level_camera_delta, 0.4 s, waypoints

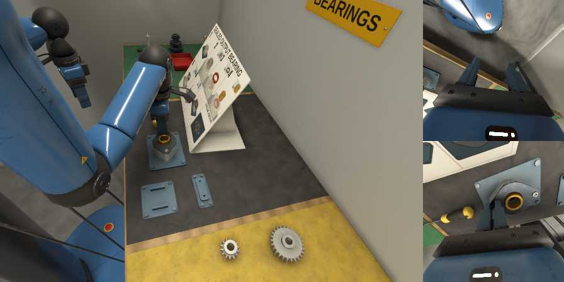R -116 475 510, 0 100 0, 12 0 -99, 9. L -386 439 589, 0 100 0, -65 0 76, 60. Base. Camera 537, 6 71 70, 100 -9 0

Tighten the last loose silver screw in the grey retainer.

R500500500500602500491 L500500500
